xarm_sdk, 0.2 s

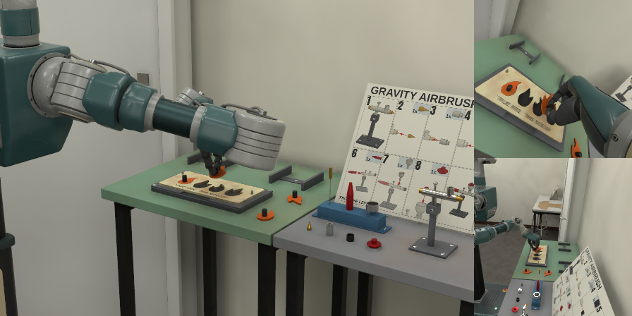R 469 -144 82, 16 4 -99, 98 14 16, 1, tips 15 34 124, 16 55 125, 6 45 63, -10 42 56, -22 42 51. Base. Camera -880 -1312 683, 74 60 -31, 63 -78 0
arm.set_servo_cartesian([468.9, -144.5, 82.0, 170.7, -1.2, 98.1])
arm.set_gripper_position(12)
arm.move_thumb(15.2, 33.7, 124.1)
arm.move_index(16.2, 55.2, 125.1)
arm.move_middle(6.1, 44.9, 63.5)
arm.move_ring(-10.3, 41.7, 56.2)
arm.move_little(-21.8, 41.8, 51.2)
base.move(0.0, 0.0, 0.0)

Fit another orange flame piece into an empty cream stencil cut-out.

arm.set_servo_cartesian([474.0, -179.1, 61.0, 170.0, -0.8, 88.7])
arm.set_gripper_position(0)
arm.move_thumb(16.1, 45.5, 119.8)
arm.move_index(18.2, 43.8, 120.6)
arm.move_middle(6.1, 44.8, 62.6)
arm.move_ring(-10.4, 42.8, 55.8)
arm.move_little(-21.2, 41.2, 51.2)
